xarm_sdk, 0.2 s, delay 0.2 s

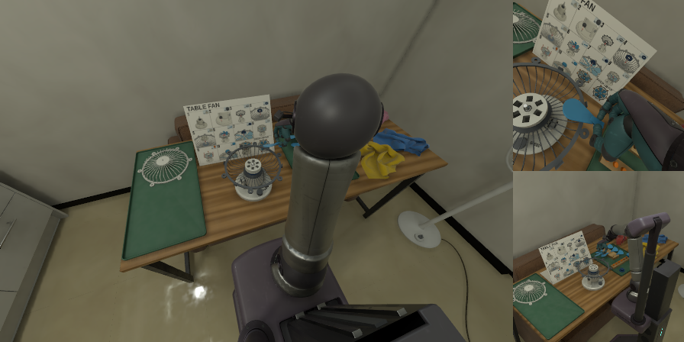R 498 -123 201, -17 15 -97, 98 10 -15, 2, tips 18 34 106, 18 57 108, 6 45 62, -10 42 56, -22 42 51. Base. Camera 13 131 707, 59 -18 -79, -30 -95 0
arm.set_servo_cartesian([498.2, -123.5, 200.8, -171.1, -9.3, 94.6])
arm.set_gripper_position(17)
arm.move_thumb(17.7, 34.2, 106.1)
arm.move_index(18.4, 56.9, 108.2)
arm.move_middle(6.1, 45.2, 62.4)
arm.move_ring(-10.0, 42.4, 56.1)
arm.move_little(-21.7, 41.6, 51.3)
base.move(0.0, 0.0, 0.0)

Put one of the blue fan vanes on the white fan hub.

arm.set_servo_cartesian([468.3, -20.7, 210.9, -164.8, -13.6, 96.7])
arm.set_gripper_position(0)
arm.move_thumb(18.5, 41.2, 102.1)
arm.move_index(19.4, 49.7, 104.3)
arm.move_middle(6.1, 45.3, 62.3)
arm.move_ring(-10.1, 42.6, 55.8)
arm.move_little(-21.3, 41.2, 51.9)
base.move(0.0, -0.1, 0.0)
